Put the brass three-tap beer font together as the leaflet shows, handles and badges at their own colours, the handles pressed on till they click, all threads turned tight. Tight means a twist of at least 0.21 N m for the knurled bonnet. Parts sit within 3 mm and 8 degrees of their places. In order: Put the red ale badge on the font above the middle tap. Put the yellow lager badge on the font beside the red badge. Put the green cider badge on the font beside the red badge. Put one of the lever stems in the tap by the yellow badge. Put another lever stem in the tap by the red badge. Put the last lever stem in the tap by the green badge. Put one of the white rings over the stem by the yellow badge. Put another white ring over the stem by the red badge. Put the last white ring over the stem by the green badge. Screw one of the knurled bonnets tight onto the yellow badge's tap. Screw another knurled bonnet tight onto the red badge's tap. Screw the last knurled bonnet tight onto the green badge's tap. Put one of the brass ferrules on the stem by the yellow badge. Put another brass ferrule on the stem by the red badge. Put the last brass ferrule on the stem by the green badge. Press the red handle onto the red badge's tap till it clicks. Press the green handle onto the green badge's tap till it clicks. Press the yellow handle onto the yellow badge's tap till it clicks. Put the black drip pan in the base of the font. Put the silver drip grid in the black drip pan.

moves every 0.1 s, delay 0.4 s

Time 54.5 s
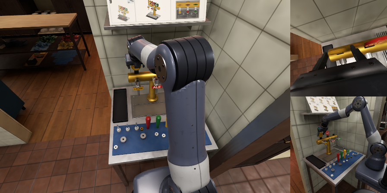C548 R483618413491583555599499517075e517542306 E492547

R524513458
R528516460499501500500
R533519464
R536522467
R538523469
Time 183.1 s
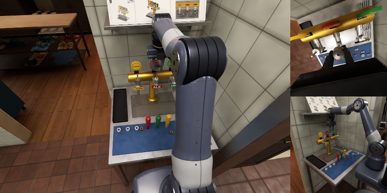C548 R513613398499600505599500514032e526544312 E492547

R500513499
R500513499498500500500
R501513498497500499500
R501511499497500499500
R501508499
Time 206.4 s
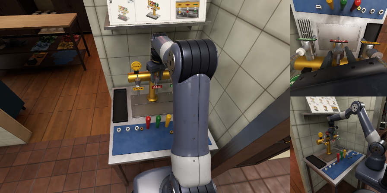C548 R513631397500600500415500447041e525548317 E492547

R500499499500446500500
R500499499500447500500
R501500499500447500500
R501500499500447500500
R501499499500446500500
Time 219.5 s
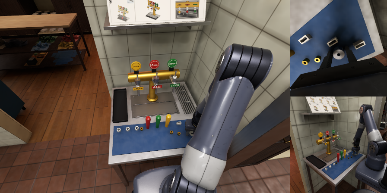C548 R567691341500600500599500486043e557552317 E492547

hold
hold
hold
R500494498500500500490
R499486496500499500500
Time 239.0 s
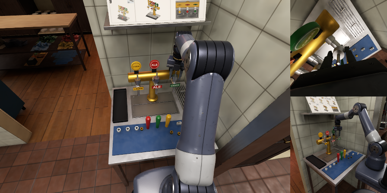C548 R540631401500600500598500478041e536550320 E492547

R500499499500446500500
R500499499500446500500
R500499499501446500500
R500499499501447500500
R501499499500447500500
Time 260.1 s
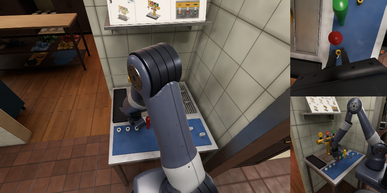C548 R493675349522596515555500416017e503547308 E492547

R499466518500484500500
R498472523500482500500
R497475524500482500500
R497475525500481500500
R497475524500481500500
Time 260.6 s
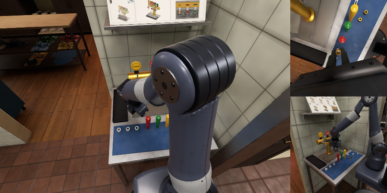C548 R492649352519596520572500431017e516536290 E492547

R498475524500481500500
R498474525500480500500
R498475524501480500500
R497476524501480500500
R497475524500481499500
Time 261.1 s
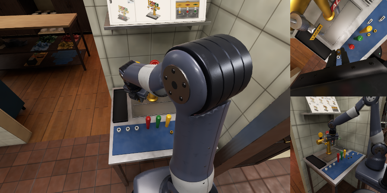C548 R490635365511596524591500459017e519534288 E492547

R497475525500481500500
R498475524500481500500
R498475524500481500500
R498477525500483500500
R498482523501486500500
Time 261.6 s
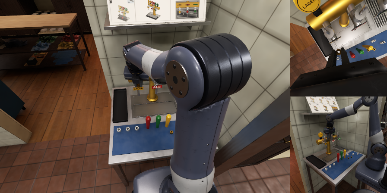C548 R488622378502596527600500495017e521535290 E492547

R498490518501492500500
R499495512500497500500
R500498506
hold
hold
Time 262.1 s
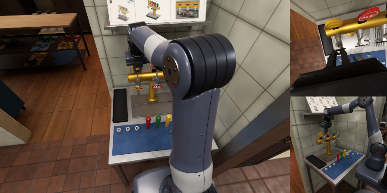C548 R487611391493596526597500525017e520538298 E492547

R500499499
hold
R501501500
R501504499
R501507499
R501510499
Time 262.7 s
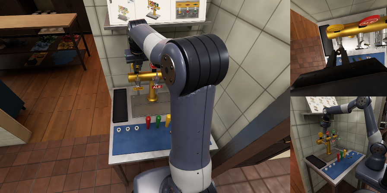C548 R486610394493596526597500526017e519539301 E492547

R501512500
R501511500
R501508499
R501505499
R501503499
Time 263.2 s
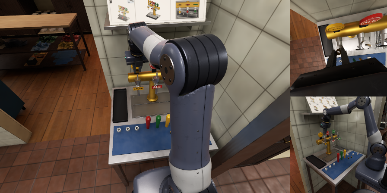C548 R486613394493596526597500526017e519539301 E492547

hold
hold
hold
R500503500
R500508500
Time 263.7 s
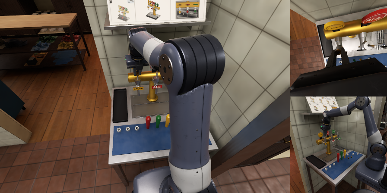C548 R486618394493596526597500526017e519540302 E492547

R501513499
R501516499
R501512499
R501507499
hold
hold
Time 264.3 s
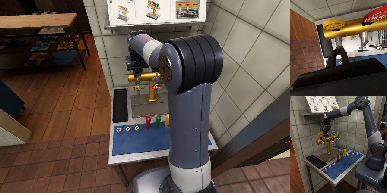C548 R486622394493596526597500526017e518540303 E492547

R501500499500500500513
hold
hold
hold
hold
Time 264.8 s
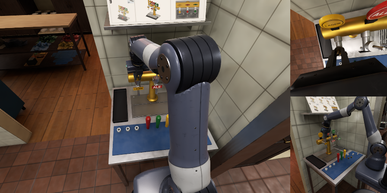C548 R486625394493596526597500526017e518541304 E492547

hold
R502498494
R504498486
R510500476
R516504470500501500500
R523511468500504500500
R528520469500506500500
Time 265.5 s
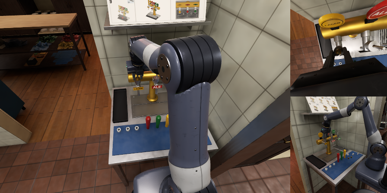C548 R486625393493596526597500526030e519540303 E492547

R532525470500506500500
R533526470500506500500
R534526470500506500500
R533526471500506500500
R533526471499507500500
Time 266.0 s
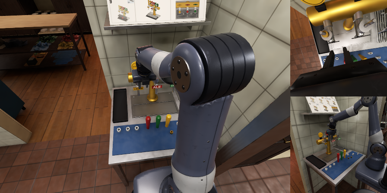C548 R496630379494596527598500521030e524535292 E492547

R533526470499507500500
R533527470500506500500
R533528471500506500500
R531530473500506499500
R528534475500506499500
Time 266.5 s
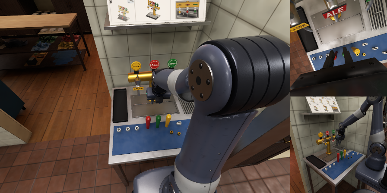C548 R514644363497596527600501510030e529533285 E492547

R523539480500505500500
R519543484499503500500
R515542488499502500500
R511537491500502500500
R507525495
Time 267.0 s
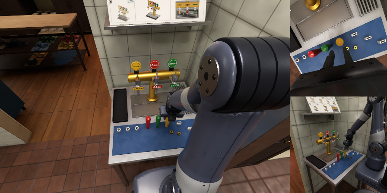C548 R530660349500596528600500498030e532533287 E492547

R503514499500501499500
R502506500
R501502500500500500500
hold
hold
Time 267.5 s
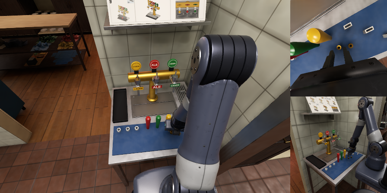C548 R537680343501596527600500494030e536542308 E492547

hold
R500504500
R501509501
R501514503
R500517504
R500513504
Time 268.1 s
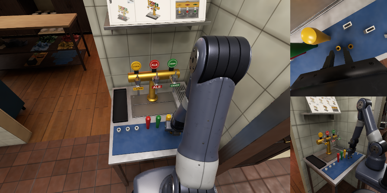C548 R538682343502596527600500494030e536543310 E492547

R500508502
R500503500
hold
hold
R501500500500500500481
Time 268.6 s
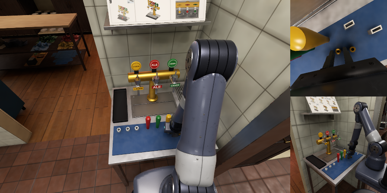C548 R538689345502596527600500494030e536549319 E492547

hold
hold
hold
hold
hold
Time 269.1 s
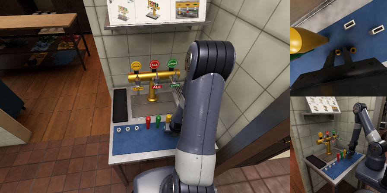C548 R538690345502596527600500494024e537550320 E492547

R500499499500500500494
hold
hold
R500500500
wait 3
R500493499
R500484500
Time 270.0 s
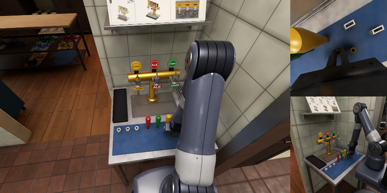C548 R538690345502596527600500494016e537550320 E492547

R499470500
R498457499500499500500
R497449499
R496447500500499500500
R495447502500498500500
R494450507500498500500
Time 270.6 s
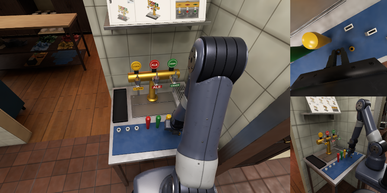C548 R537680345502596527600500494016e536544312 E492547

R491455518500497500500
R487460529500496500500
R485465535500496500500
R484465539500496500500
R484467540500496501500
